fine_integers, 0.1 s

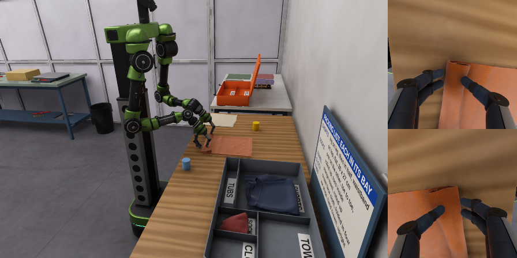R 384 -95 42, 14 1 -99, -99 7 -14, 28, tips 0 -22 145, 12 23 146, -12 23 146. L 381 97 42, 14 -1 -99, 99 6 14, 31, tips 0 24 145, 12 -24 146, -12 -23 146. Base. Camera 684 -1526 849, -22 88 -42, 97 22 -5
38370,-9536,4193,-20600,22141,-1364,2825,0,-2250,14514,1151,2292,14623,-1152,2277,14620,38110,9687,4199,20722,22099,1380,3054,0,2413,14508,1152,-2373,14610,-1151,-2329,14621,0,0,0

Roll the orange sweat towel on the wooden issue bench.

38195,-9549,2667,-20607,22150,-1340,2047,0,-1650,14314,1152,1792,14523,-1152,1777,14520,37836,9669,2673,20741,22114,1383,2335,0,2213,14508,1152,-2273,14610,-1152,-2229,14621,-2,-4,-1
